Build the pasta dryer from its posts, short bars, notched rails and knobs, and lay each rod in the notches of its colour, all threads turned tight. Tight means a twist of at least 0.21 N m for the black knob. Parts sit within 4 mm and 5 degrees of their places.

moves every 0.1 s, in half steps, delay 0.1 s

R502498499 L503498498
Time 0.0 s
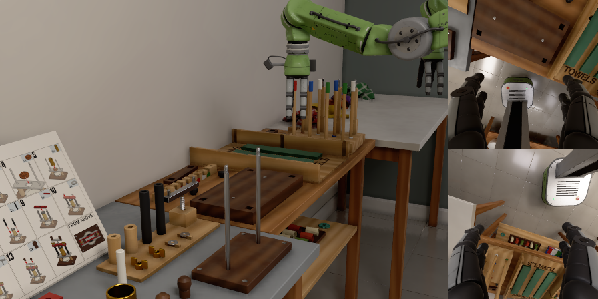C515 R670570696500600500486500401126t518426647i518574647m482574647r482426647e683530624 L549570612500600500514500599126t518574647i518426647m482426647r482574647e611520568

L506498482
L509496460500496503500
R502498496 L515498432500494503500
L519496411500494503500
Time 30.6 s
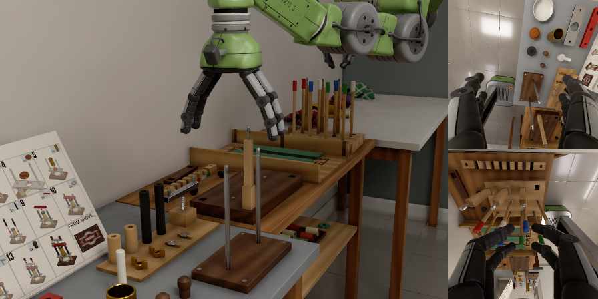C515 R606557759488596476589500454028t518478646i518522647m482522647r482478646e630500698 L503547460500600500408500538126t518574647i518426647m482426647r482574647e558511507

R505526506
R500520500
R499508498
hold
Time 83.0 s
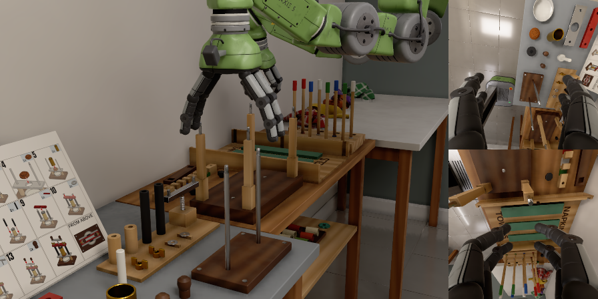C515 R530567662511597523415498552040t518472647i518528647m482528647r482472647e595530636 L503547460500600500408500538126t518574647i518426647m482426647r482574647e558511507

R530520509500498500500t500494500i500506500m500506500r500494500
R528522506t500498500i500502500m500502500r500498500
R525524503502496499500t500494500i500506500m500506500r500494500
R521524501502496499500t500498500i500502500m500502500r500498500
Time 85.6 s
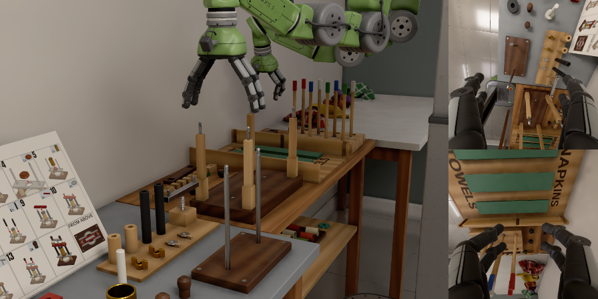C515 R536577725512597523413499549062t518461647i518539647m482540647r482461647e602539692 L499547520500600500408500538126t518574647i518426647m482426647r482574647e555511564

B531451499
B527458499
B523464500
B518472500
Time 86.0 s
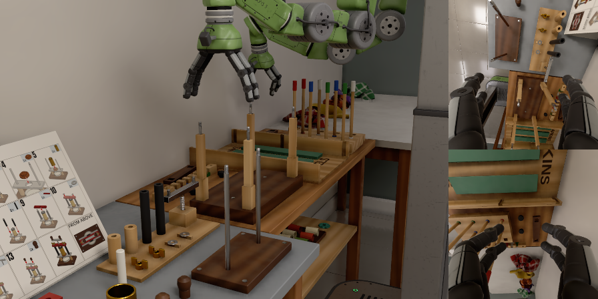C515 R535577749512597523413499549062t518461647i518539647m482540647r482461647e601539717 L498547545500600500408500538126t518574647i518426647m482426647r482574647e553511588

B513481500
B507490500
hold
hold
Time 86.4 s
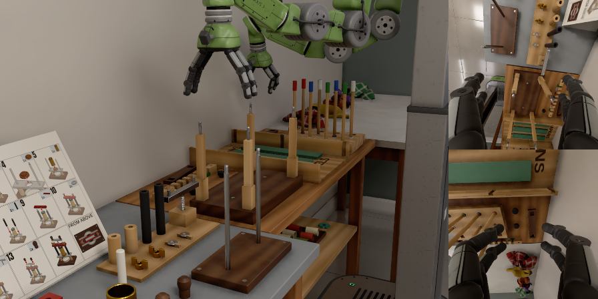C515 R535577758512597523413499549062t518461647i518539647m482540647r482461647e600539728 L497547553500600500408500538126t518574647i518426647m482426647r482574647e552511599

hold
hold
hold
hold
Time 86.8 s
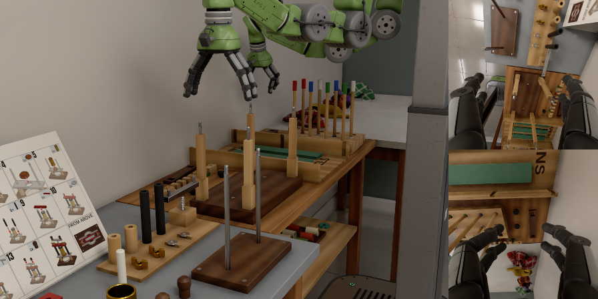C515 R535576756512596524413499549062t518461647i518539647m482540647r482461647e600539728 L497547551500600500408500538126t518574647i518426647m482426647r482574647e552511599

hold
hold
hold
R510510513498496504500
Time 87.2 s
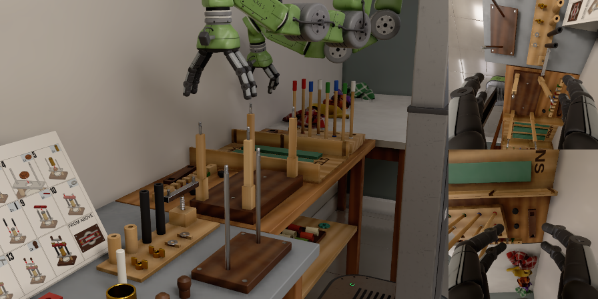C515 R535577757512597523413499549062t518461647i518539647m482540647r482461647e600539728 L497547553500600500408500538126t518574647i518426647m482426647r482574647e552511599

R516524533496492508500e522522511
R522540554493486511500e535528515
R527552566492480512500
R530564573489474512500
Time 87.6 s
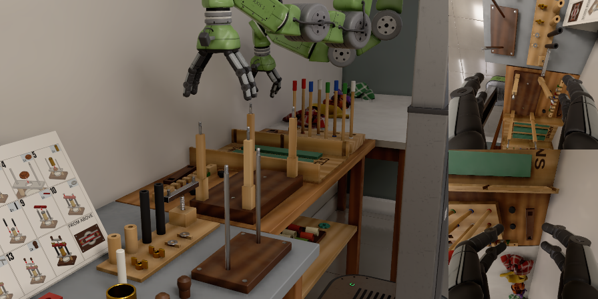C515 R537583764505598520409496542063t518461647i518539647m482540647r482461647e604543730 L497547552500600500408500538126t518574647i518426647m482426647r482574647e552511599

R528572577486470511500
R524580575485466507500
R517584570484466502500
R514584566484468500500
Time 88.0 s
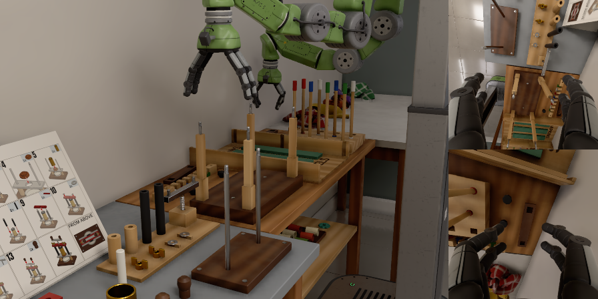C515 R542599780496599510403494521063t518461647i518539647m482540647r482461647e611549736 L497547552500600500408500538126t518574647i518426647m482426647r482574647e552511599

R512582560488474497500
R510572551492482493500 L502498503
R507560541497490492500
R506546523499496496500
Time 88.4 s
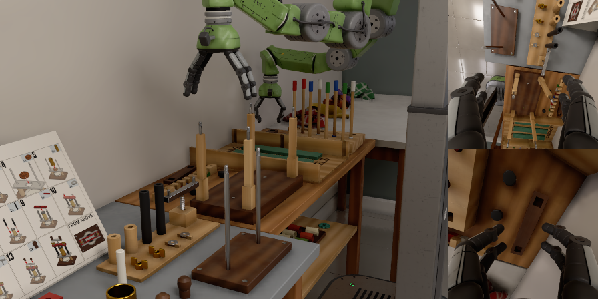C515 R544616791499600500400499506063t518461647i518539647m482540647r482461647e608548744 L497547553500600500408500538126t518574647i518426647m482426647r482574647e552511599

R503536508
R503520500
R503506500
R503500500
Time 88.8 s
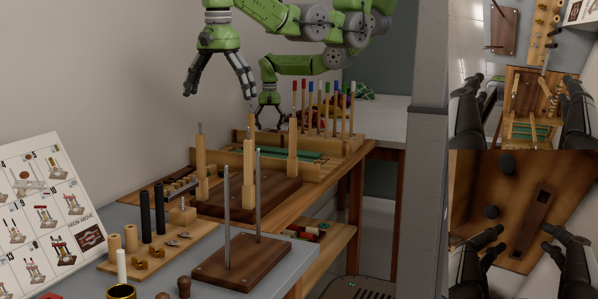C515 R544622793500600500400500505063t518461647i518539647m482540647r482461647e605547747 L497547552500600500408500538126t518574647i518426647m482426647r482574647e552511599

R503500500
hold
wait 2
R497510505
R492520512
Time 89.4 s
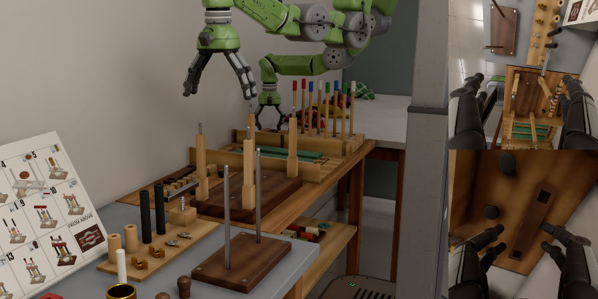C515 R544622793500600500400500505063t518461647i518539647m482540647r482461647e605547747 L497547553500600500408500538126t518574647i518426647m482426647r482574647e552511599

R492524512
R495526507
R500526503
R503522500
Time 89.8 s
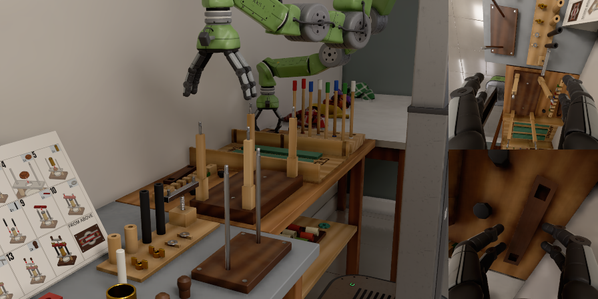C515 R542627795500600500400500505063t518461647i518539647m482540647r482461647e602545750 L497547553500600500408500538126t518574647i518426647m482426647r482574647e552511599

R503512500
hold
hold
Rt500503500i500497500m500497500r500503500
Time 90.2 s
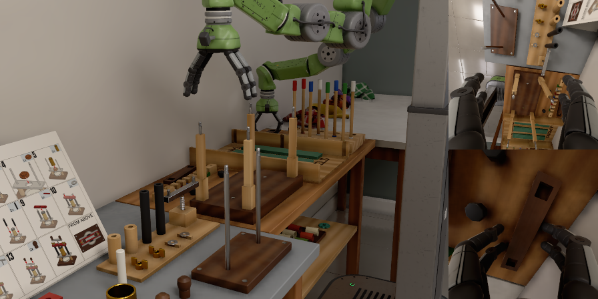C515 R542630795500600500400500505063t518461647i518539647m482539647r482461646e601545751 L497547552500600500408500538126t518574647i518426647m482426647r482574647e552511599

Rt500505500i500495500m500495500r500505500
Rt500505500
Rt500505500i500495500m500495500r500505500
Rt500506500i500495500m500495500r500505500
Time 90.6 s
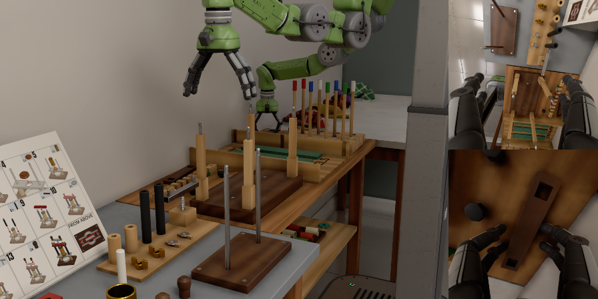C515 R542630795500600500400500505054t518465647i518536647m482536647r482464647e601545750 L497547552500600500408500538126t518574647i518426647m482426647r482574647e552511599

Rt500506500i500495500m500495500r500505500
Rt500506500i500499500m500495500r500505500
Rt500506500i500501500m500495500r500499500
Rt500506500m500494500
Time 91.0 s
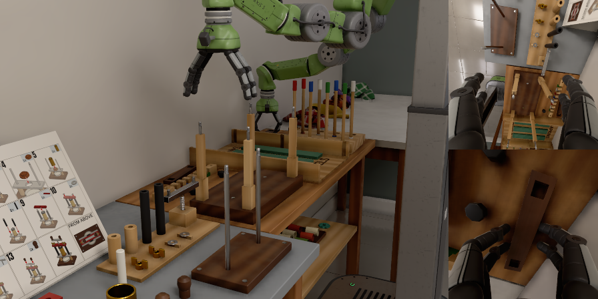C515 R542630795500600500400500505045t518472647i518533647m482531647r482468647e601545750 L497547552500600500408500538126t518574647i518426647m482426647r482574647e552511599

Rt500506500m500494500
Rt500506500m500494500
Rt500506500m500494500
Rt500506500m500494500
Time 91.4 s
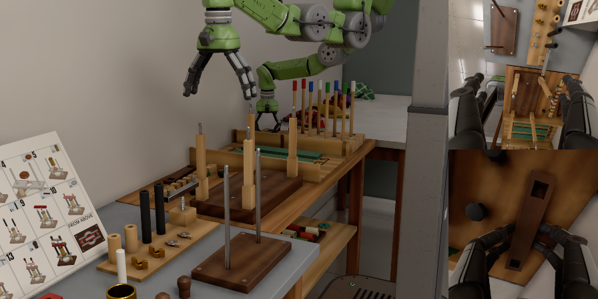C515 R542630795500600500400500505039t518479647i518534647m482525647r482466647e601544751 L497547552500600500408500538126t518574647i518426647m482426647r482574647e552511599

Rt500506500m500494500
Rt500502499m500494500
Rt500506498i500492499m500493498r500508499
Rt500511495i500483496m500486494r500515497
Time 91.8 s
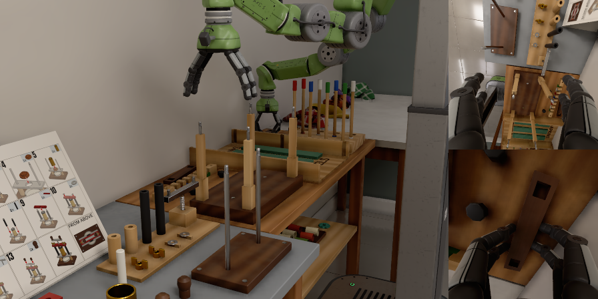C515 R542630795500600500400500505037t518481647i518534647m482520647r482466647e601544751 L497547552500600500408500538126t518574647i518426647m482426647r482574647e552511599

Rt500516493i500478494m500480491r500521494
Rm500481492r500518495
Rt500515494i500481495r500517496
hold
L503498500
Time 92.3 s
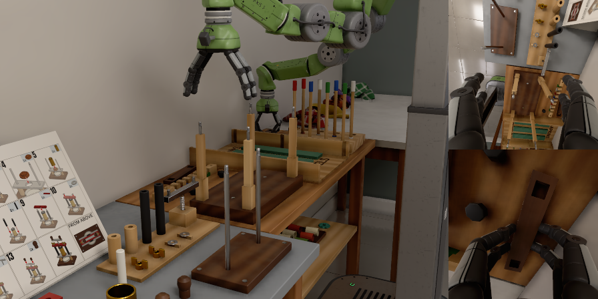C515 R542630795500600500400500505033t518483646i518531646m482519646r482470646e601544751 L497547552500600500408500538126t518574647i518426647m482426647r482574647e552511599

hold
R503496500
R503478500
R502456499
R502446493500498500500
R504450482499496498500
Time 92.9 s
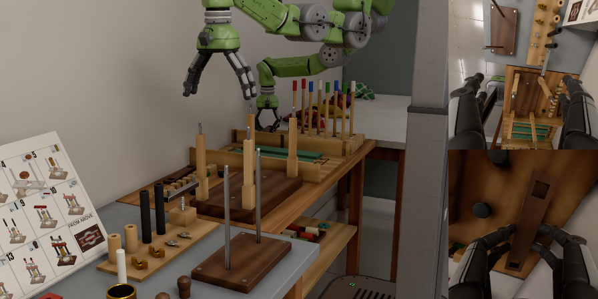C515 R542625795500600500400500505033t519483646i518532646m482519646r482470646e602545749 L497547552500600500408500538126t518574647i518426647m482426647r482574647e552511599

R502450460500490497500
R501446440500484497500
R500440423500478497500
R499436414500476497500
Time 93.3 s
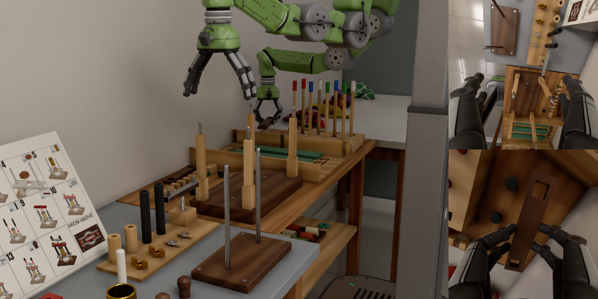C515 R542614785501600501400501496033t519483646i518531646m482519646r482470646e606548744 L497547552500600500408500538126t518574647i518426647m482426647r482574647e552511599

R496434408499472496500
R495436407499472496500
R493440404499470496500
R491444402499468496500
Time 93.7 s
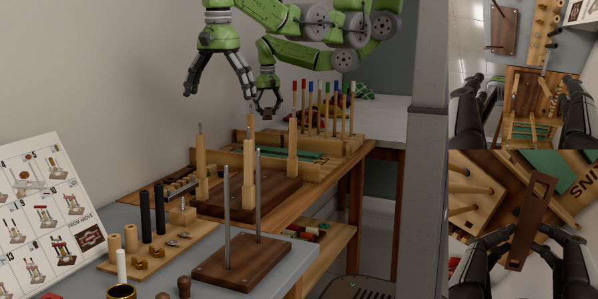C515 R541600766503600502403503476033t519483646i518531646m482519646r482470646e609548735 L497547552500600500408500538126t518574647i518426647m482426647r482574647e552511599

R487448400499468496500
R483452398498468497500
R480456398498466497500
R479458397498464497500
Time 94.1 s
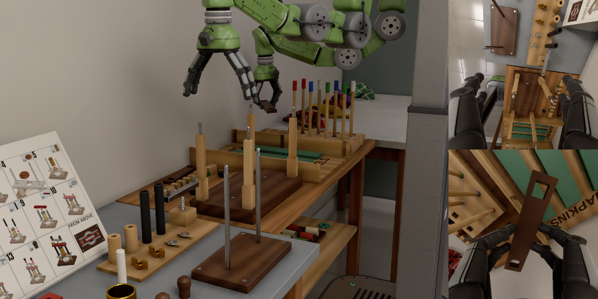C515 R538589745504600503411505454033t519483646i518531646m482519646r482470646e609545728 L497547552500600500408500538126t518574647i518426647m482426647r482574647e552511599

R480458398498466497500
R482456400496466498500
R486452399497466500500
R492446399497464500500
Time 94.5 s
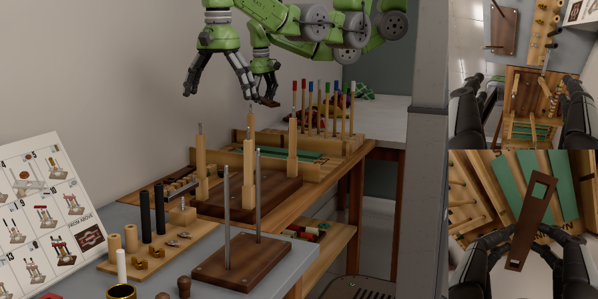C515 R533580723505600503426506433033t519483646i518531646m482519646r482470646e605540721 L497547552500600500408500538126t518574647i518426647m482426647r482574647e552511599

R499444402496464501500
R503446403496466501500
R506452401497468500500
R506458395497466500500
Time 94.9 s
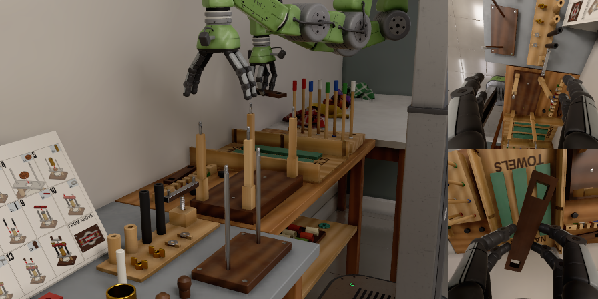C515 R532569702504600503445505417033t519483646i518531646m482519646r482470646e602532714 L497547552500600500408500538126t518574647i518426647m482426647r482574647e552511599

R507470393497468502500
R507480390497470502500
R506488388497470502500
R504494389497472502500
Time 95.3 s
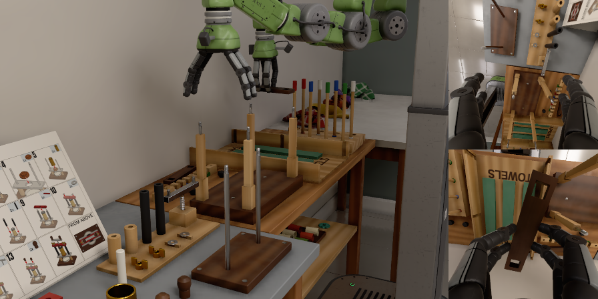C515 R533564678503600503466504406033t519483646i518531646m482519646r482470646e600527705 L497547552500600500408500538126t518574647i518426647m482426647r482574647e552511600

R503500391495478504500
R503504391495486504500
R503508401495492504500
R504514418498496504500
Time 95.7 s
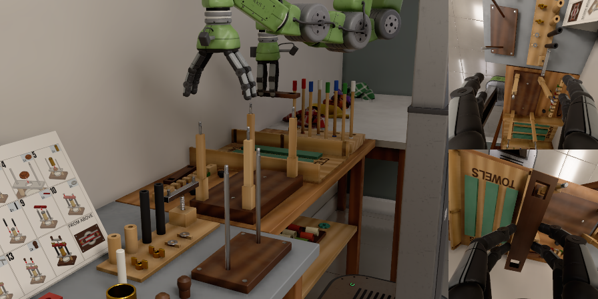C515 R533564655501600501480502402033t519483646i518531646m482519646r482470646e595527694 L497547552500600500408500538126t518574647i518426647m482426647r482574647e552511600

R503524446
R502536473497500502500
R502542493
R503540500
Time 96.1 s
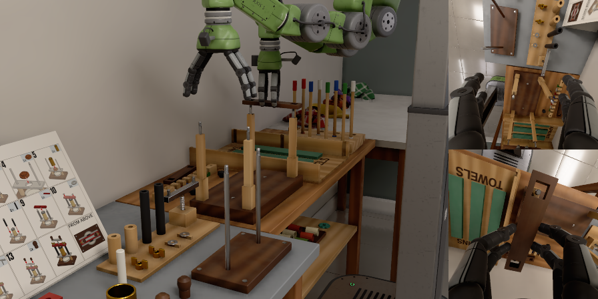C515 R533571644500600501481501402033t519483646i518531646m482519646r482470646e594530687 L497547552500600500408500538126t518574647i518426647m482426647r482574647e552511600

R502526503
R501510502
hold
R503498500
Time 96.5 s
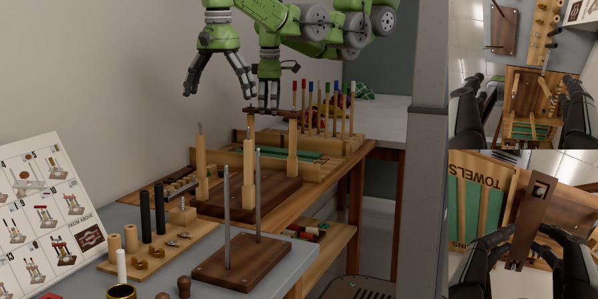C515 R533575645499600500481500402033t519483646i518531646m482519646r482470646e594533688 L497547552500600500408500538126t518574647i518426647m482426647r482574647e552511600

hold
hold
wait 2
R502504503
R502512506
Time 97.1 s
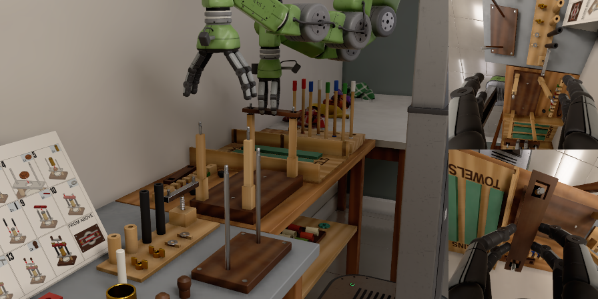C515 R533576645499600500481500402033t519483646i518531646m482519646r482470646e594533688 L497547552500600500408500538126t518574647i518426647m482426647r482574647e552511600

R502516506
R502520503
R504532502
R504544502
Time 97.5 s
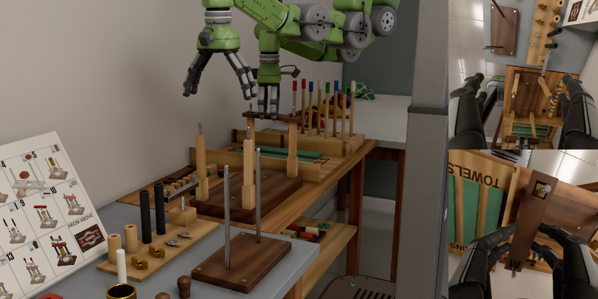C515 R532580645499600500481500402033t519483646i518531646m482519646r482470646e595535688 L497547552500600500408500538126t518574647i518426647m482426647r482574647e552511600

R503554500
R503556500
R504560502
R504558502
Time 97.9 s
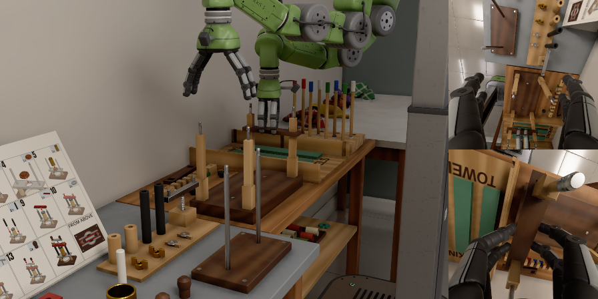C515 R532592645500600500481500402033t519483646i518532646m482519646r482470646e596538689 L497547552500600500408500538126t518574647i518426647m482426647r482574647e552511600

R501556502
R503554500
R504546502
R504532502
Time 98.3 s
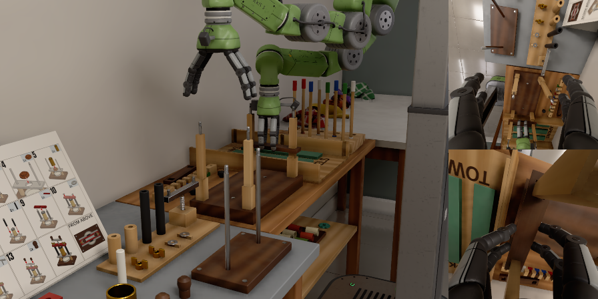C515 R533604645500600500481500402033t519483646i518532646m482519646r482470646e596541689 L497547552500600500408500538126t518574647i518426647m482426647r482574647e552511600

R502516503
hold
hold
R503500500
hold
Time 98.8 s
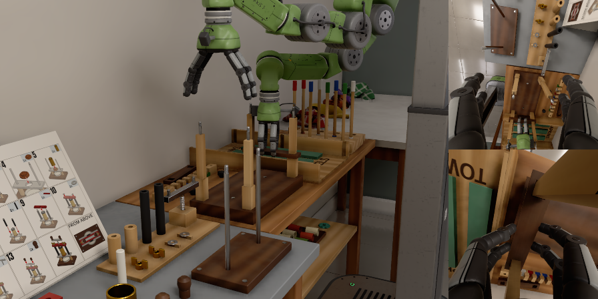C515 R532607645499600500481500402033t519483646i518531646m482519646r482470646e597541690 L497547552500600500408500538126t518574647i518426647m482426647r482574647e552511600

Rt500509497i501487498m501487496r501511498
Rt500502499i500497499m500497499r500503499
Rt500499500i500501500m500501500r500499500
Rt500499500i500501500m500501500r500499500
Rt500499500i500502500m500502500r500498500
Rt500498500i500502500m500502500r500498500
Rt500490500i500507500m500510500r500493500
Rt500485500i500510501m500513500r500490501
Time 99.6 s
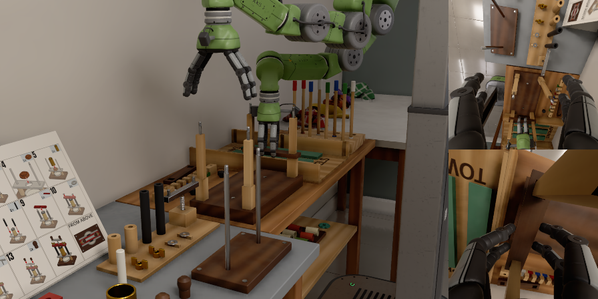C515 R532607645499600500481500402038t519480647i518534646m482522647r482467646e597541690 L497547552500600500408500538126t518574647i518426647m482426647r482574647e552511600

Ri500507501r500493501
Ri500502500r500498500
Ri500498500m500502500r500502500
Ri500496500r500503500
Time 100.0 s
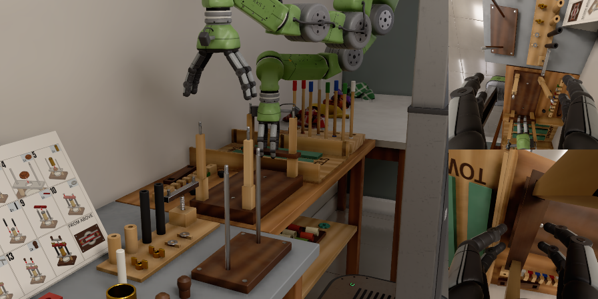C515 R532607645499600500481500402061t519465647i518542647m482535647r482460647e597541690 L497547552500600500408500538126t518574647i518426647m482426647r482574647e552511600

Ri500496500r500504500
Ri500495500r500504500
Ri500496500
R504490502
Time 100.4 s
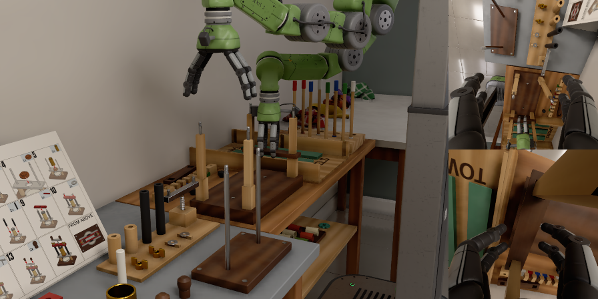C515 R532607645499600500481500402056t519465647i518537647m482535647r482464647e597541690 L497547552500600500408500538126t518574647i518426647m482426647r482574647e552511600

R504468502
R503444500
R503424500
R503412500 L502500506500498500500
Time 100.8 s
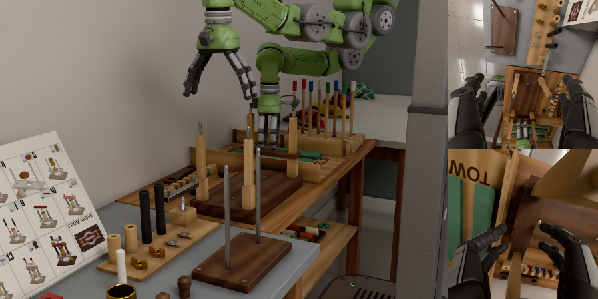C515 R532599645499600500481500402054t519465647i518535647m482535647r482465647e597541690 L497547552500600500408500538126t518574647i518426647m482426647r482574647e552511600

R503406500 L499508524500494500500
R503406500e491478492 L494520543498488501500e507518525
R503408500e489484493 L488530563500480503500e511524537
R502414503 L485536578500474503500t500499500i500501500m500501500r500499500
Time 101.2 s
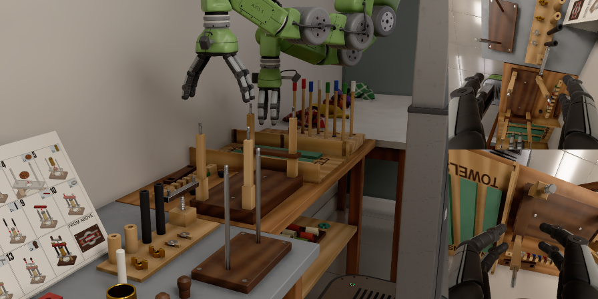C515 R533580645498600500481499402054t519465647i518535647m482535647r482465647e596537689 L496550558500600500405500532126t518574647i518426647m482426647r482574647e553513603

R502432506502502499500e487474490 L480542590500468503500e513528548
R502454516502506499500 L478546594500464503500e514526550
R503476536502514499500 L477548597500462503500e510536545
R502490560502522499500 L479546596500462503500
